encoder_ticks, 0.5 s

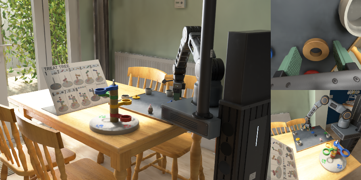R joints 28 56 85 1 39 115, 520 -242 30, 1 0 -100, 60 -80 0, 68. Torso joints 508. Base. Camera -903 1136 592, 78 -57 -25, -59 -81 0
2365,2684,3017,2054,2489,3352,68,508,0,0,2048

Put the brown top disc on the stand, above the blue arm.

2365,2696,3012,2054,2481,3352,41,508,0,0,2048
